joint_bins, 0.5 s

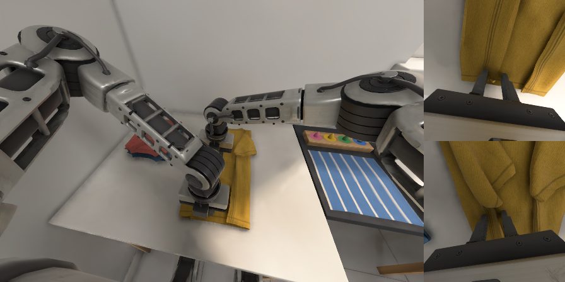R joints 93 -1 -113 73 -79 67 -107, 449 60 16, 0 3 -100, -2 -100 -3, 30. L joints 102 17 -121 129 82 -63 110, 265 60 16, 0 3 -100, -2 -100 -3, 30. Torso joints 303. Base. Camera 120 14 439, 70 12 -70, 17 -99 0

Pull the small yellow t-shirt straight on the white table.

127 127 129 126 128 126 127 41 129 129 127 129 130 126 127 40 128 128 128 128
